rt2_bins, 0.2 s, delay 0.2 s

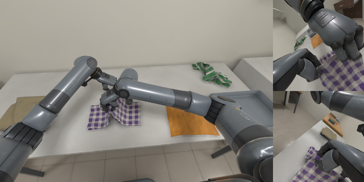R 478 83 958, 0 -1 -100, 4 100 -1, 1, tips 17 42 121, 25 60 124, 6 59 124, -13 56 122. L 595 80 958, 0 1 -100, 3 100 1, 0, tips 17 -41 122, 24 -58 124, 6 -58 124, -13 -52 121. Base. Head -7 49. Camera 128 -9 1488, 66 -8 -75, -12 -99 0

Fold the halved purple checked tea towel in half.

0 128 129 144 128 128 128 255 128 128 128 128 128 128 128 128 128 128 128 128 128 129 145 128 128 128 255 128 128 128 128 128 128 128 128 128 128 128 128 128 128 128 128 128
